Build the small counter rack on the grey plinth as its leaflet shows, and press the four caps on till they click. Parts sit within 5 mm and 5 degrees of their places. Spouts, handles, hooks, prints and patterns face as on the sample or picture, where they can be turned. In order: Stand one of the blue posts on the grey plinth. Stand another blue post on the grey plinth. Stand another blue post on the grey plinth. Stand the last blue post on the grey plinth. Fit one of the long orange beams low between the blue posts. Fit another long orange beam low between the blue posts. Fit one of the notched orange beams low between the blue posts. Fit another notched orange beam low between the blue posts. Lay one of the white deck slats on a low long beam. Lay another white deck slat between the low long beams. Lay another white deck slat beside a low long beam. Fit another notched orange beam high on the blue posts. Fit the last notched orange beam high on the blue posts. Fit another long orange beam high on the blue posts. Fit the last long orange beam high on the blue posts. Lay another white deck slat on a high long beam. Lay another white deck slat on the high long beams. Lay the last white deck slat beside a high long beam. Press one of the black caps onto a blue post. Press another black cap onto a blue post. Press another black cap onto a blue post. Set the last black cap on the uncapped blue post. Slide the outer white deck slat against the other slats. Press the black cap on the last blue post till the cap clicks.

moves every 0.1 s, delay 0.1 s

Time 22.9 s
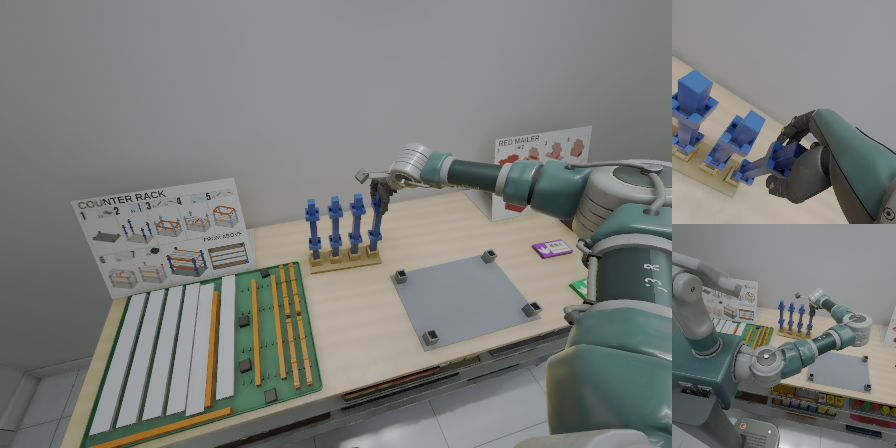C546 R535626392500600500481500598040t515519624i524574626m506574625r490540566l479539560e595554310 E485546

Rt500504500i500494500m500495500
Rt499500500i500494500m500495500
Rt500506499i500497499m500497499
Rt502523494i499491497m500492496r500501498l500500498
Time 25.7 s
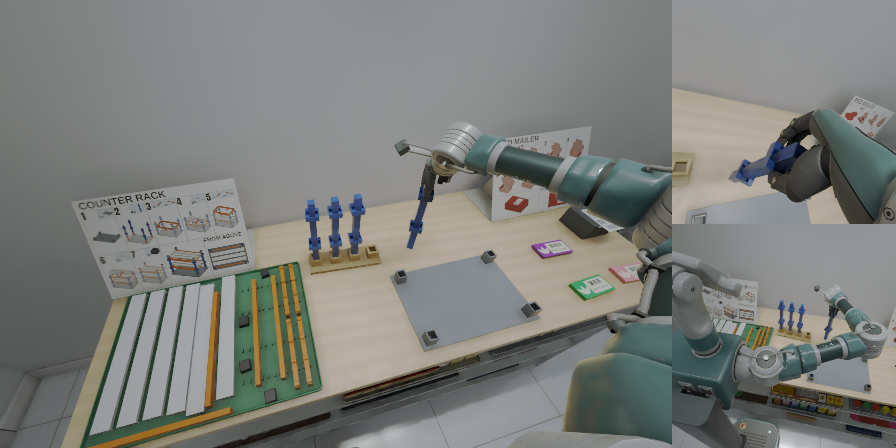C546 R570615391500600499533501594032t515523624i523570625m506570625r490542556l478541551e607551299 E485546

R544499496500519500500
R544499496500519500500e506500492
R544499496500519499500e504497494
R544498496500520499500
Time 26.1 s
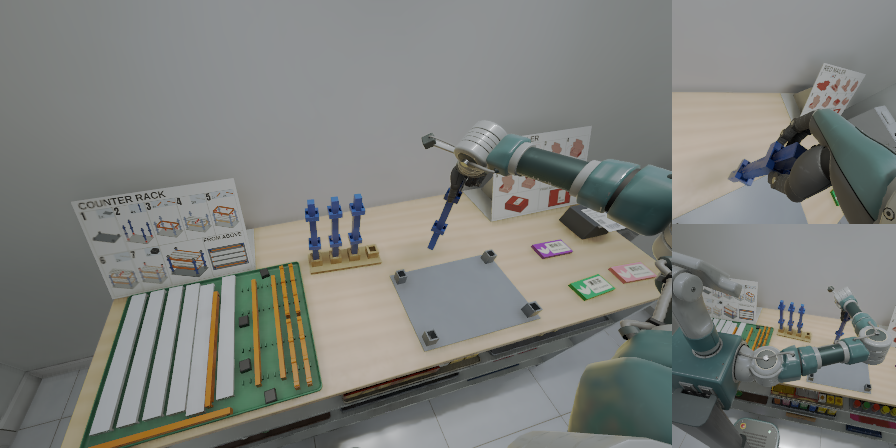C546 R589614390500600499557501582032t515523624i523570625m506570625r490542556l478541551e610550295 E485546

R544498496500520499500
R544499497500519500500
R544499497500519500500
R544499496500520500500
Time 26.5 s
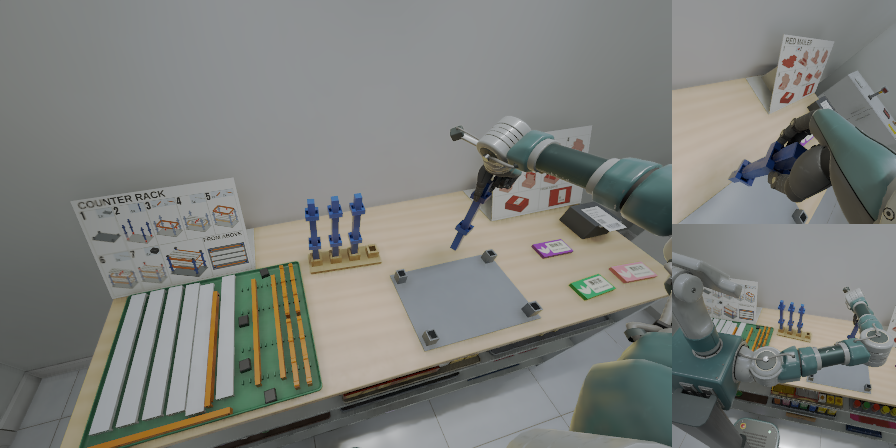C546 R607614389500600499577501564032t515523624i523570625m506570625r490542556l478541551e611550294 E485546

R543499496500520499500
R543499496500519499500
R542499496500518499500
R537499496500516500500
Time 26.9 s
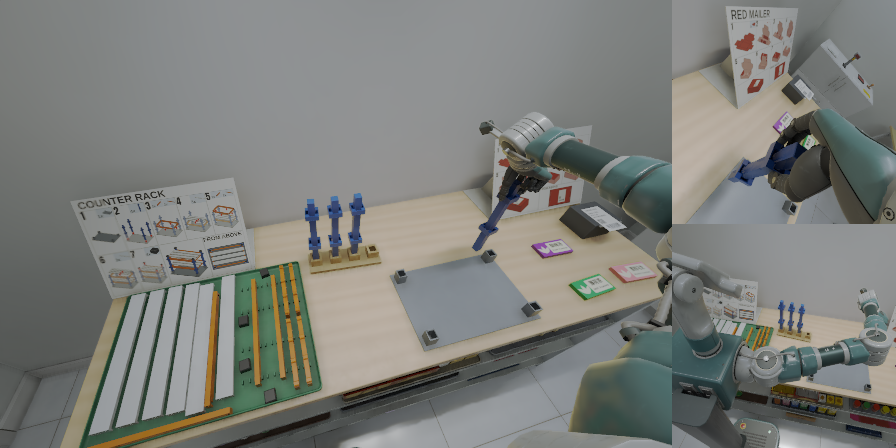C546 R623614389500600499590501543032t515523624i523570625m506570625r490542556l478541551e610551295 E485546

R529500497500513500500
R517504497500509500500
R508507498
R502505498
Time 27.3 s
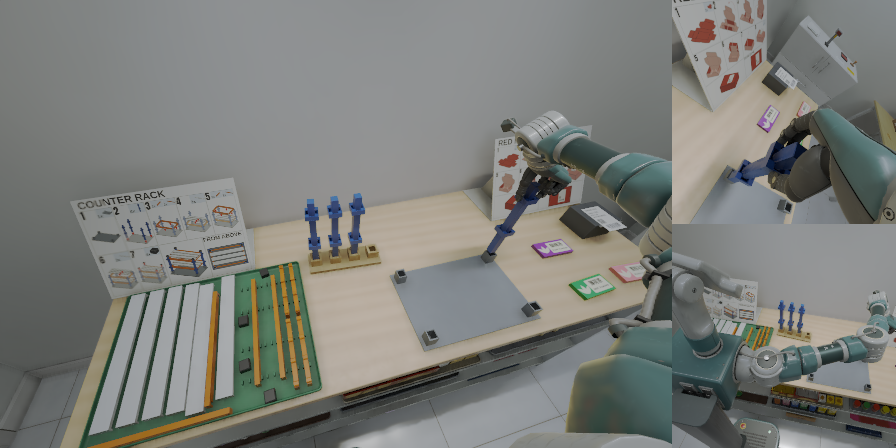C546 R634615388499600499596501528032t515523624i523570625m506570625r490542556l478541551e607552298 E485546

hold
hold
R499499498
hold
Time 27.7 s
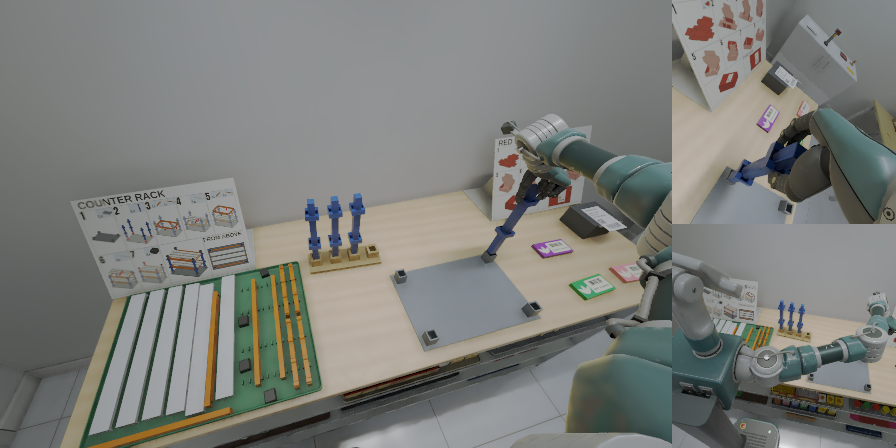C546 R635617388500600499596501528032t515523624i523570625m506570625r490542556l478541551e607552298 E485546

R499500498500501499500
R500501497
R500503496
R500504497
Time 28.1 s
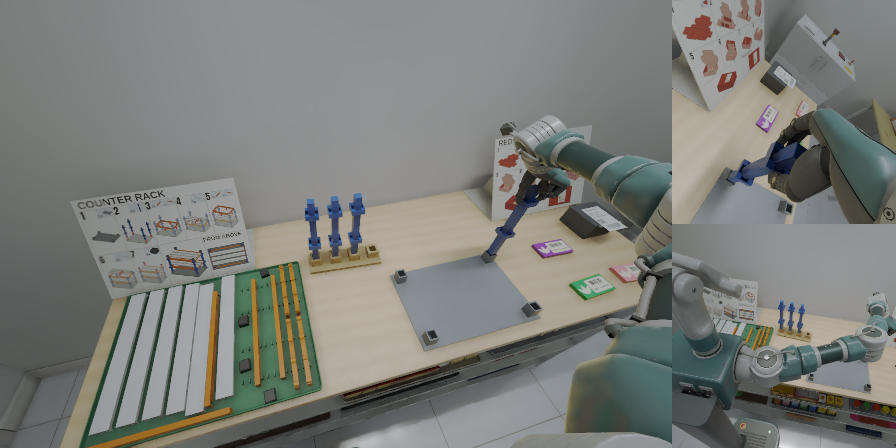C546 R635618388500600499596500527032t515523624i523570625m506570625r490542556l478541551e607553299 E485546

R499505498
R499504498
R498504498
R499504498
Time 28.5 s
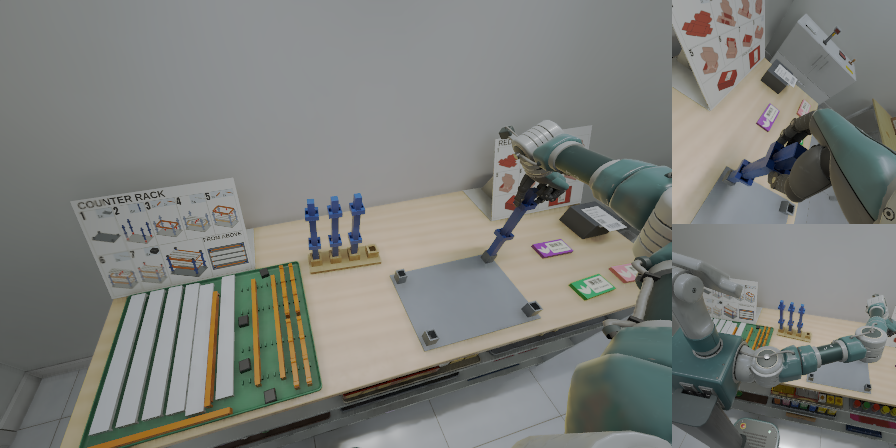C546 R635620388500600499596500527032t515523624i523570625m506570625r490542556l478541551e607553299 E485546

R499505498
R499504498t503537486i498479494r500501500
R498504498
R498504498
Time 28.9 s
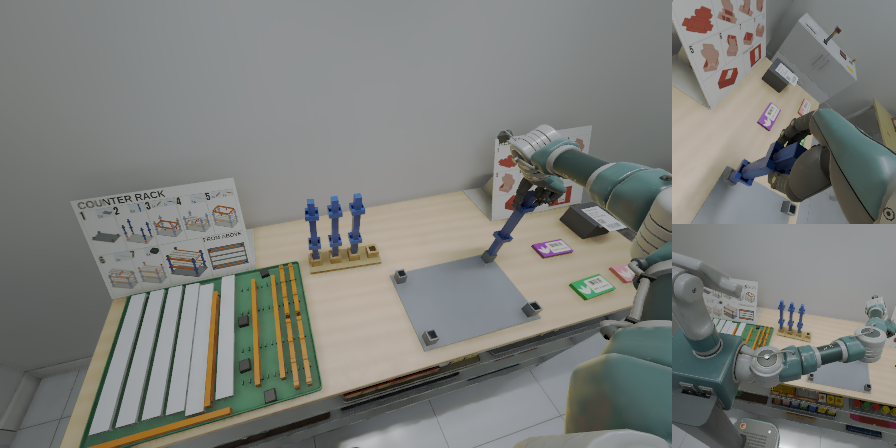C546 R635622388500600499596500527032t515523624i523570625m506570625r490543556l478541551e606554299 E485546

R499504498
R499504498
R499505498
R498505498
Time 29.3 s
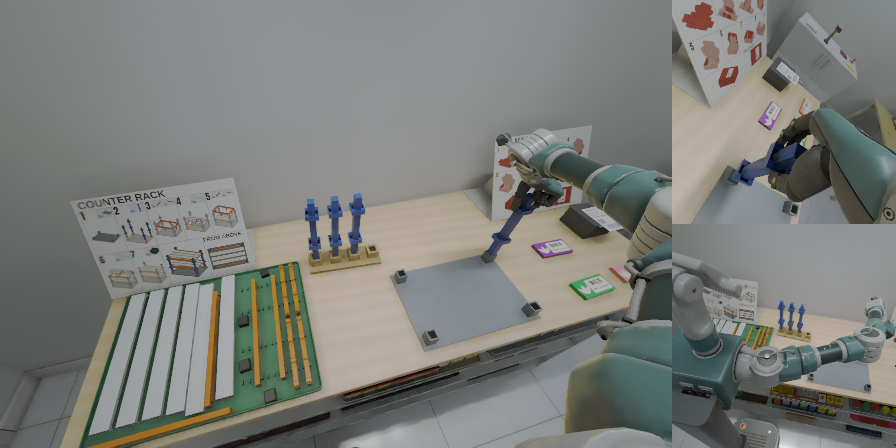C546 R635625388500600499596500527032t515523624i523570626m506570625r490543556l478541551e606555300 E485546

R498504498
R499504498
R499504498
R499504498
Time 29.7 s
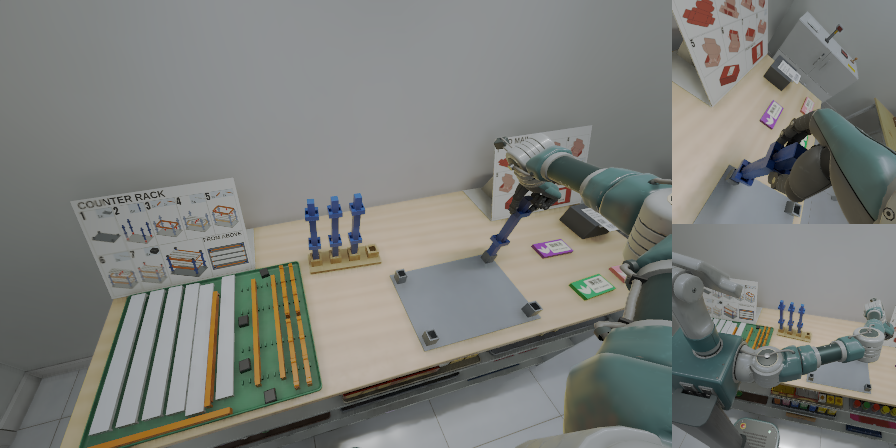C546 R635627388500600499596500527032t515523624i523570626m506570625r490543556l478541551e606556300 E485546

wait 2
R499500498t502529491i499485496m499485495
Rt501510498i500495499m500495499
Rt500499500i500501500m500501500
Rt500499500
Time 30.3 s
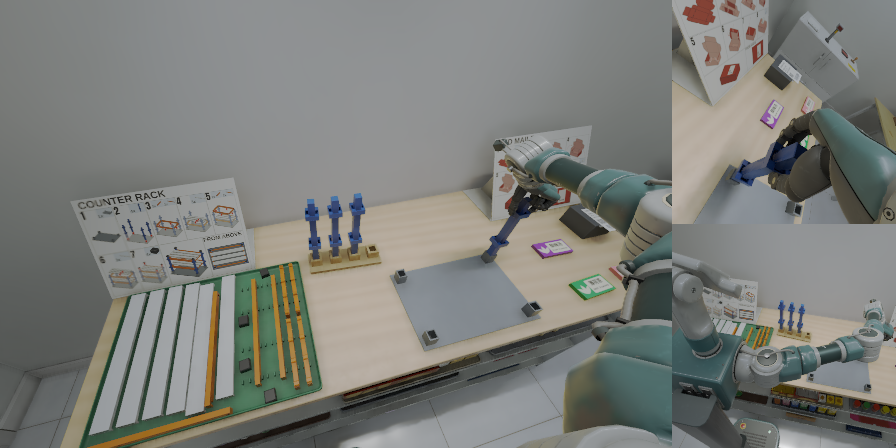C546 R635628388500600499596500527034t515521624i524570626m506570625r490543556l478541551e605556301 E485546

Rt500499500i499502500m500502500
Rt500499500i500502500m500502500
Rt500495500i500506500m500506500r500499501l500499501
Rt500494500i500507500m500507500r500500503
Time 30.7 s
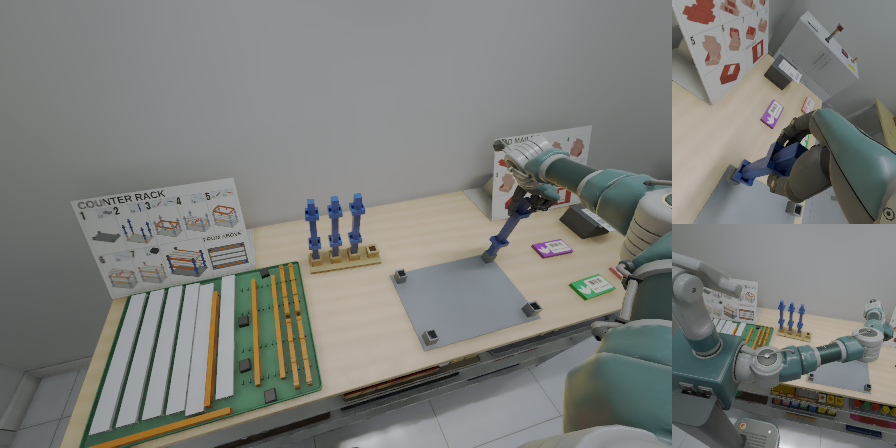C546 R635628388500600499596500527039t515519624i523573626m506573625r490543556l478541551e605556300 E485546

Rt500496500i500504500m500504500r500499504l501498505
Rt500499500r500497505l501499504
R499497498r500498506
R499492498r500499505l500500502
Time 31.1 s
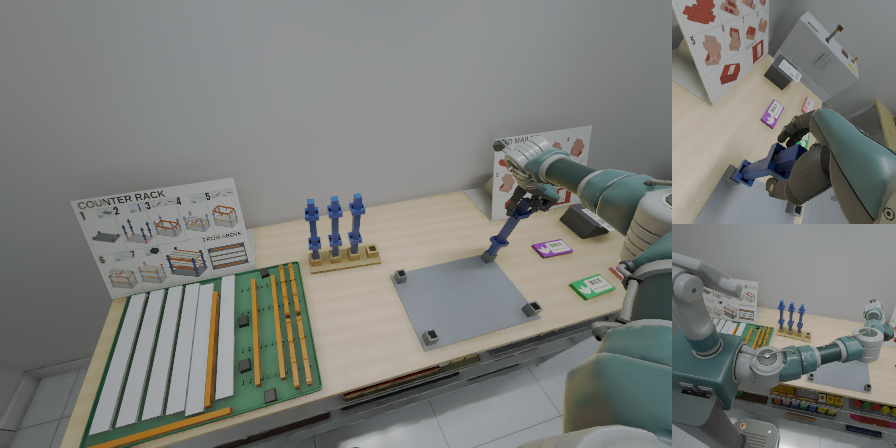C546 R635628388500600499596500527049t514515624i524578626m506579625r490540562l478539555e605556300 E485546

R499484498
R497470498l500500502
R494460498500499500500t501499500i500502500m500502500r500500501
R482460498500494500500l500500502e505486493
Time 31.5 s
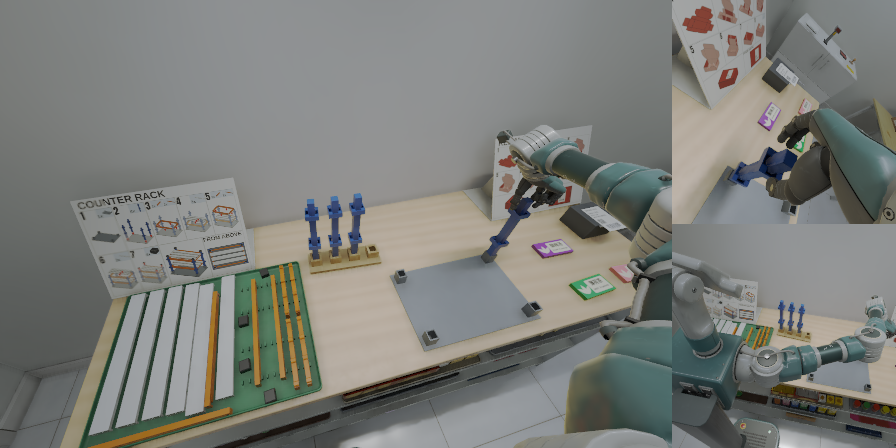C546 R634617388500600499596500527049t515515624i524579626m506579625r490540566l478539558e607553298 E485546

R470470498500489500500e506488492
R458483499500484500500t500499500e506493492
R450493499500482500500l501500501e504497495
R446498499500480500500
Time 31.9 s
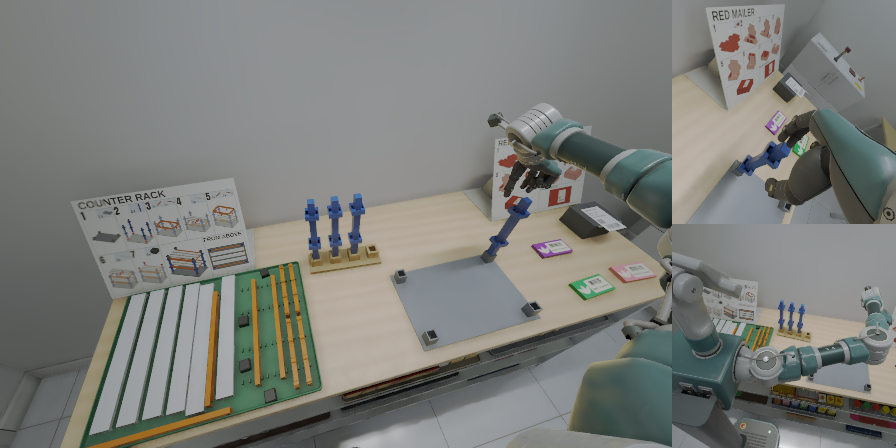C546 R619610388500600499589500546052t515514624i524580626m506580625r490540566l478539559e610549295 E485546

R445499499500480500500
R445498500501480500500
R445498500500480501500
R445499499500480501500
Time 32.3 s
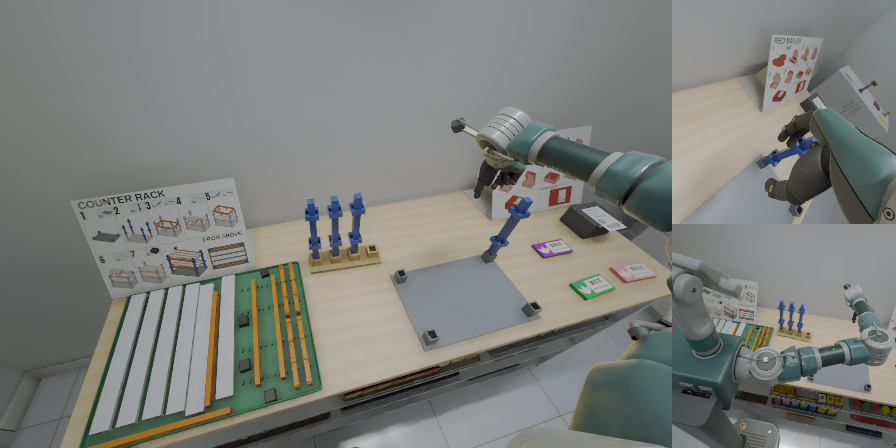C546 R600609388501600500575499566052t515514624i524580626m506580625r490540566l479539560e610549294 E485546

R445499499500480501500
R445498499500479500500
R446498500500479500500e492496509
R446499500500480500500e490494511
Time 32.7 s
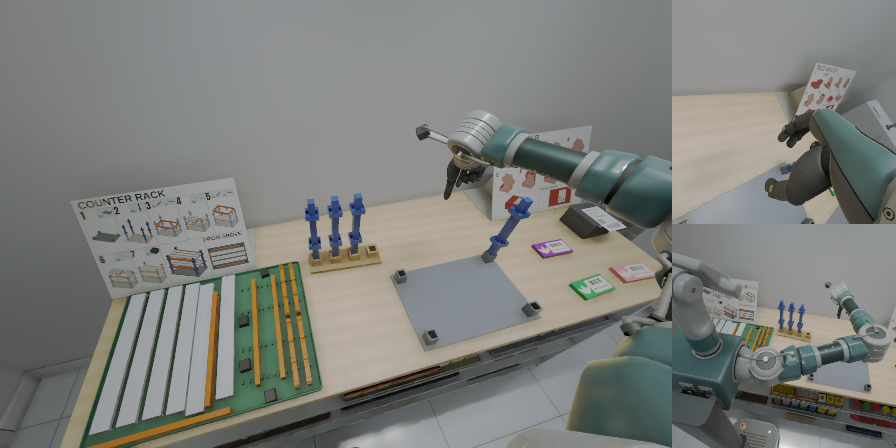C546 R575609389501600499549500587052t515514624i524580626m506580625r490540566l479539560e608548298 E485546

R445498500500480501500
R445499499500480501500
R446499499500480500500
R445498499501480500500
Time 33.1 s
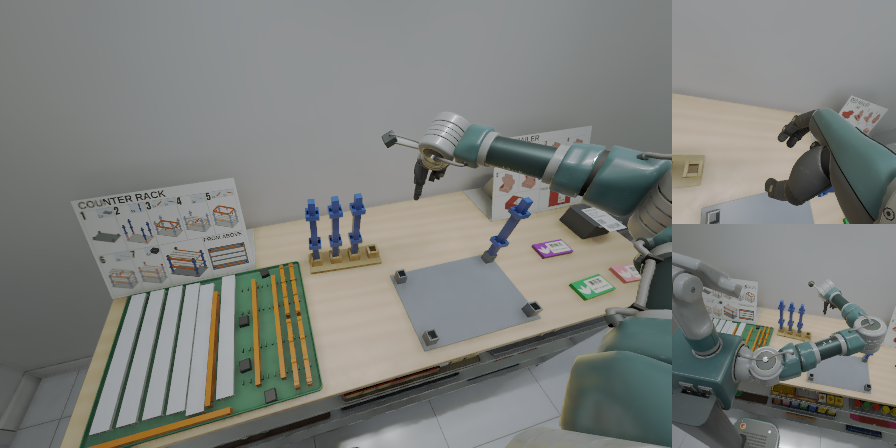C546 R556609389500600499527500596052t515514624i524580626m506580625r490540566l479539560e604547302 E485546

R445498499501480501500
R445499499500480501500
R447499499500480500500
R452499499500482500500e480497515
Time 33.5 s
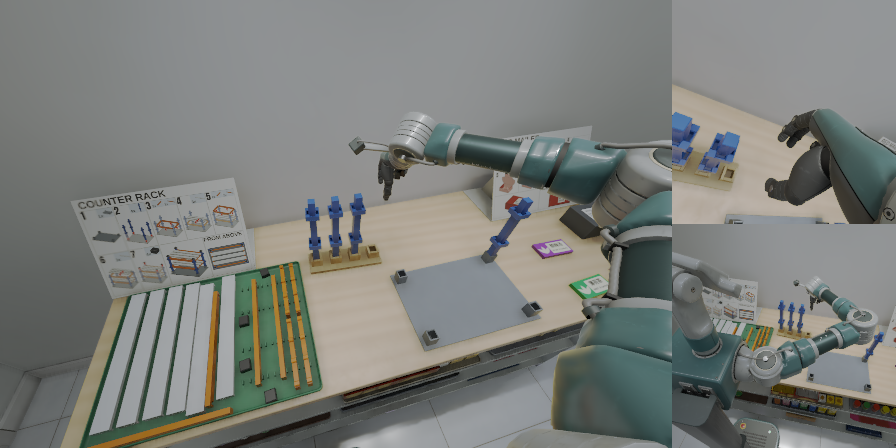C546 R534609389500600500498500600052t515514624i524580626m506580625r490540566l479539560e597547308 E485546

R460500499500485500500
R474502499500490501500
R486505499500495501500
R495505498
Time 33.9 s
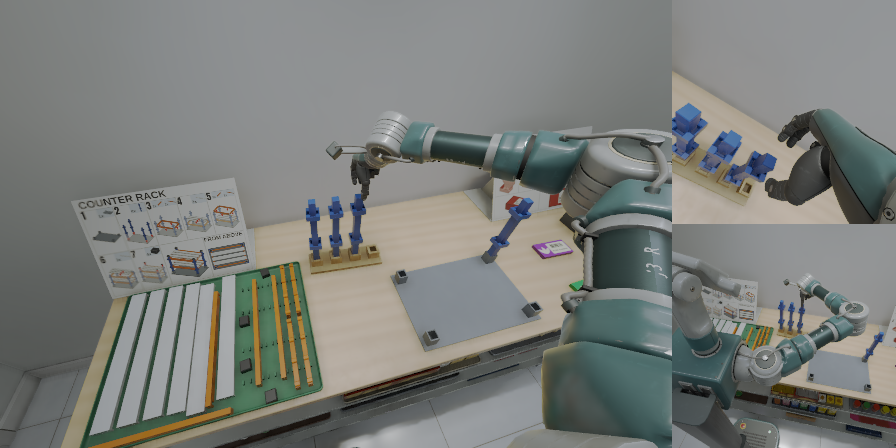C546 R520610389500600500479500598052t515514624i524580626m506580625r490540566l479539560e589547314 E485546

hold
hold
hold
R499503499
R499509499500499499500
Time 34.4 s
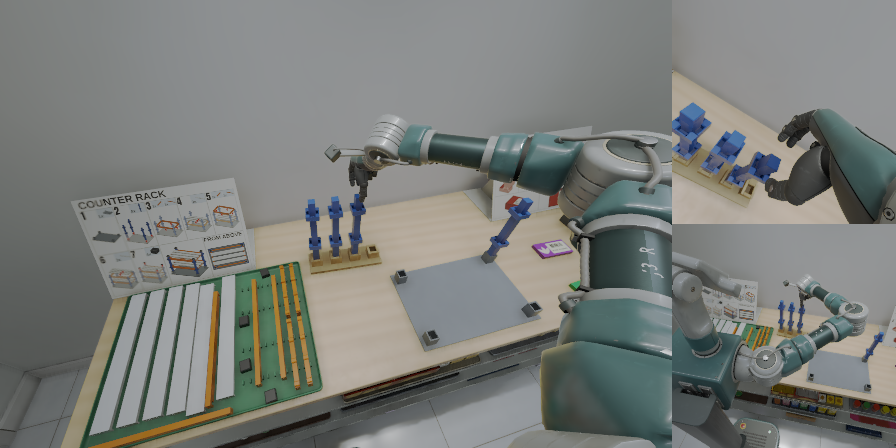C546 R519611389499600500479500598052t515514624i524580626m506580625r490540566l479539560e589547314 E485546

R499517499
R499523499
R499527498
R499526498
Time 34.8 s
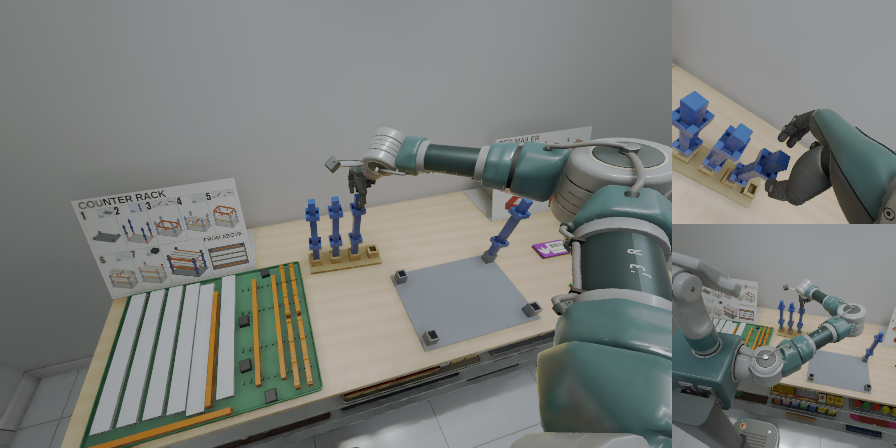C546 R519618389500600499478501598052t515514624i524580626m506580625r490540566l479539560e588549315 E485546

R499521498
R500513499
R500506499
hold
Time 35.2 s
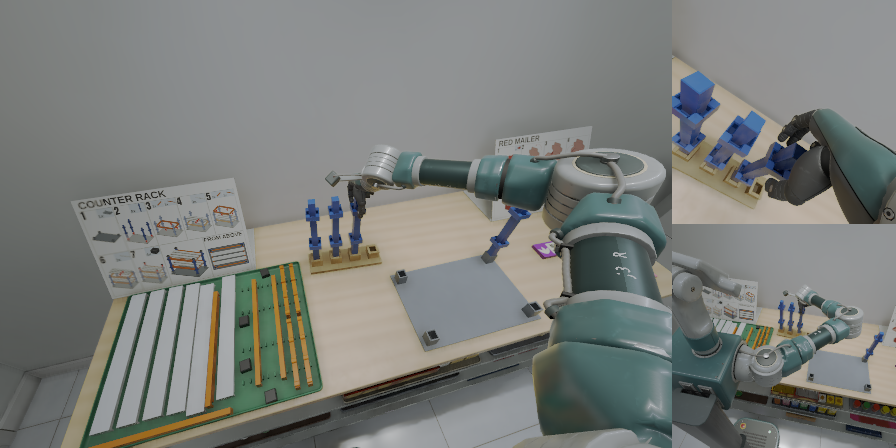C546 R519626389500600499478501598052t515514624i524580626m506580625r490540566l479539560e587553316 E485546

R499500498
Rt500503500i500497500m500497500
Rt500505500i500495500m500495500
Rt500505500i500495500m500495500
Rt500504500i500494500m500495500
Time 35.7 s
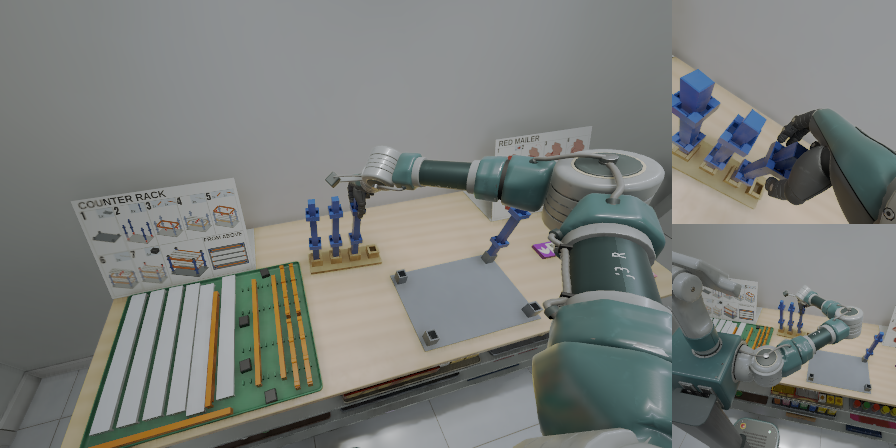C546 R519626389500600500479501598047t515516624i524577626m506578625r490540566l479539560e587554316 E485546

Rt500504500i500494500m500495500
Rt500504500i500494500m500495500
Rt500504500i500494500m500495500
Rt500501500i500498500m500499500
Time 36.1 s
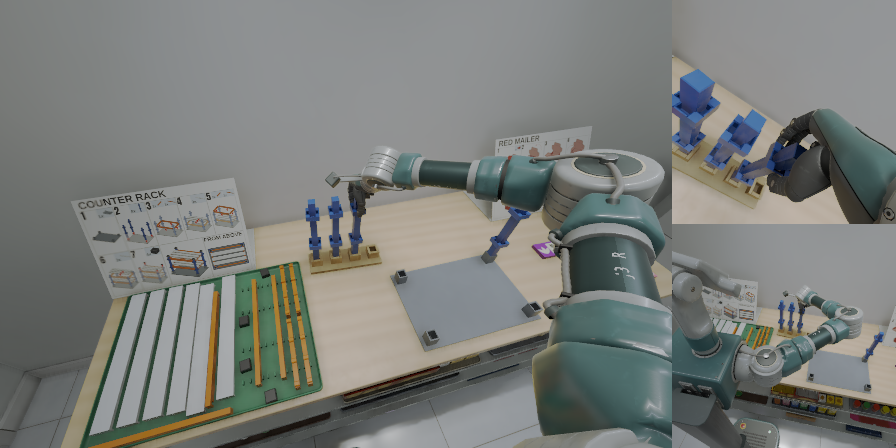C546 R519626389500600500478501598037t515520624i524571626m506572626r490540566l479539560e587554316 E485546

Rt501515497i499492498m500494498r500500499l500500499
Rt503530491i498486496m500487495r500500497l500500497
Rt504540485i498480493m500482492
R499496498r500500497l501500497
R499492498t504539485i497478493m499481492r500500497
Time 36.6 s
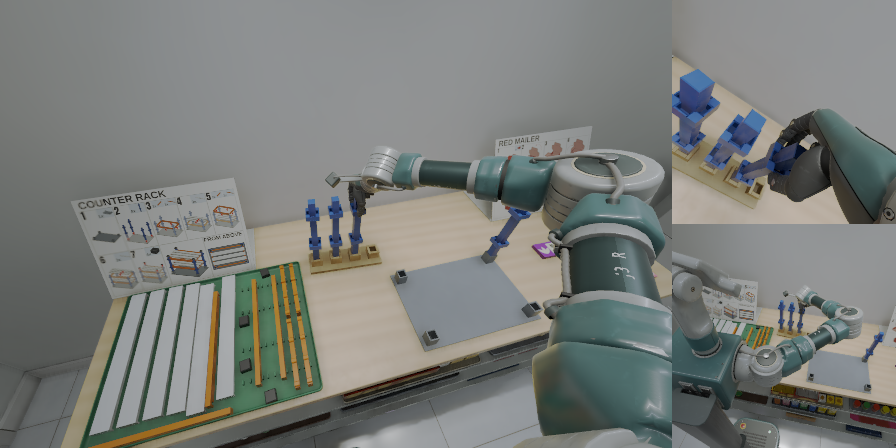C546 R519626389500600499479501598032t515522624i524569626m507570625r490540563l479539557e587553315 E485546

R499484499i497479493r500500497l501501498
R499478498r500500497l500500498
R499472498
R499473498r500501497l500500498
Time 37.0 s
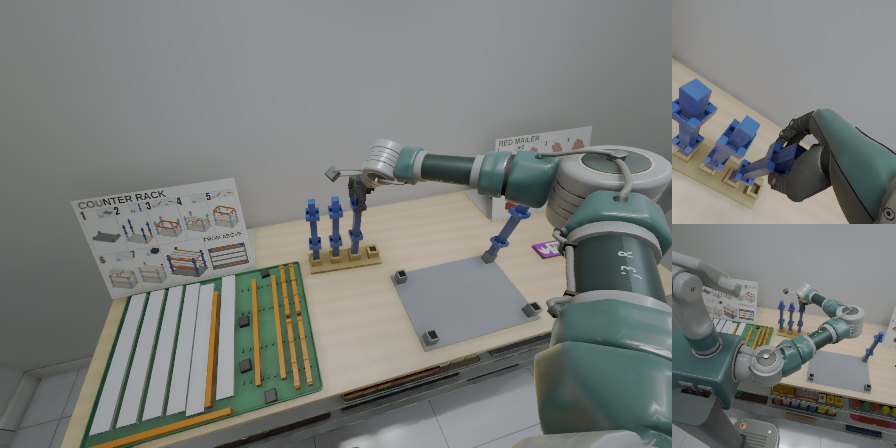C546 R519620389500600500479500598032t515522624i525569626m507569625r490540560l479540554e588551315 E485546

R499482499e500490499
R499493498
Rt505540484r499501499l500501499
hold
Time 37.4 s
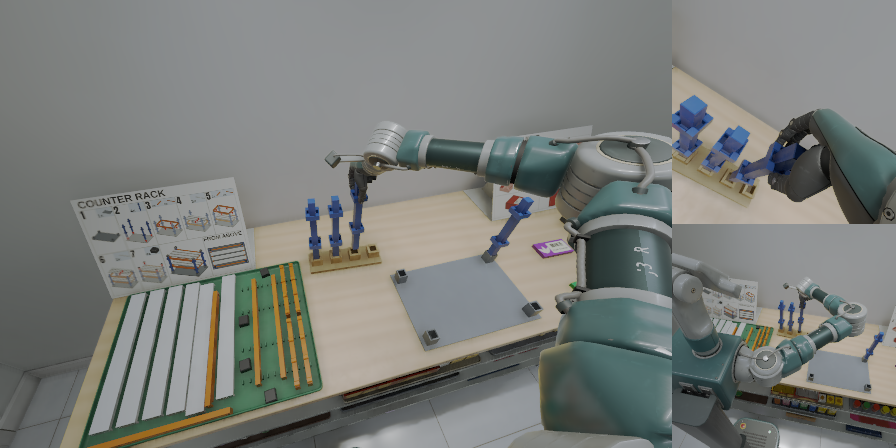C546 R519613389500600500479500598032t515522624i525569626m507569625r491541558l479540552e588547314 E485546

R500499499
R504499498500502500500t506539484r500501499l500501499
R510499497501505500500
R521499496501510500500
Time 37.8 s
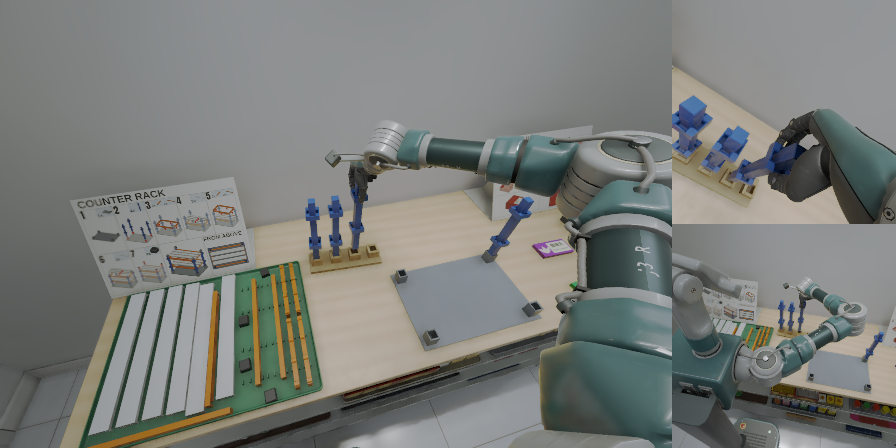C546 R520614389500600499480501598032t515522624i525569626m507569625r490542557l478541551e589547314 E485546

R530499495500514500500
R538499495500517500500
R541499494500519500500
R543499494500520500500
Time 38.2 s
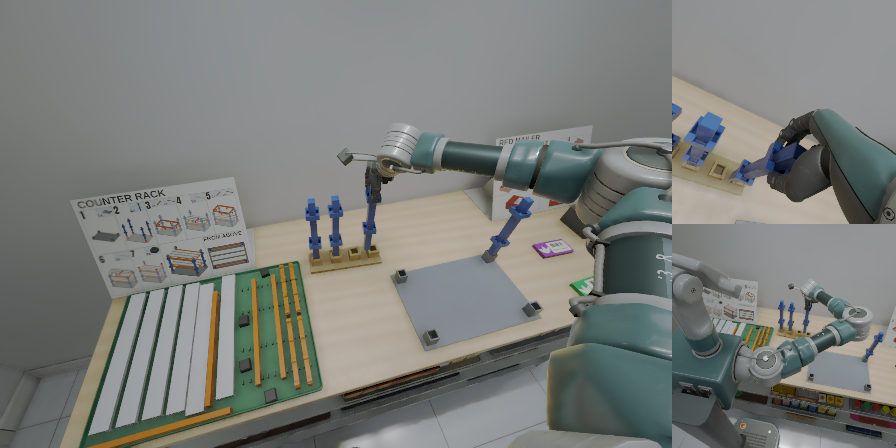C546 R533614388500600500500500600032t516522624i525569626m507569625r490542556l478542551e596548309 E485546

R543499494500520500500
R542499493500519500500
R542499492500519499500
R542498490500520499500
